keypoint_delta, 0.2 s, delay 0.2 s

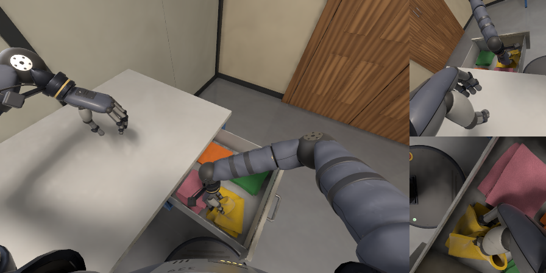R 65 710 171, 59 64 -50, -53 77 35, 0, tips 12 43 122, 26 52 125, 4 57 126, -13 48 122, -28 50 109. L -282 379 320, 3 99 -13, -99 1 -17, 40, tips 15 -19 124, 21 -74 125, 4 -75 125, -13 -75 122, -28 -77 109. Base. Head 2 52. Camera 1398, 0 79 62, 100 0 0

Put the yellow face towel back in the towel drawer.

R493521499511495507511496506t507527487i493484492m501490495r500500500l500500500 L500500500t500500500i500500500m500500500l500500500
